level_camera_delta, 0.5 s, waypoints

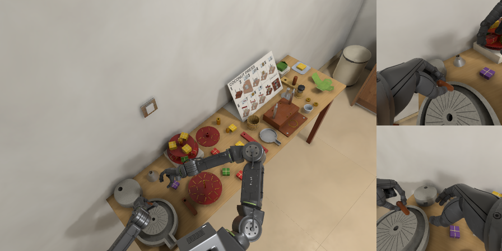R -262 1261 537, -46 77 -45, -70 -1 71, 35, tips 13 16 105, 20 63 105, 6 63 105, -8 34 55, -18 33 50. L -356 1299 447, 22 94 25, 70 2 -71, 9, tips 13 -26 104, 20 -47 106, 6 -47 105, -9 -36 47, -19 -35 43. Base. Camera 2257, -9 81 57, 99 11 0

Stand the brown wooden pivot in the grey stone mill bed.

R522516504504497495499t500500500i500500500m500499500r500500500l500500499 L514542452472498524491t502488497i498509496m500504499r500501501l500500500 B500501500
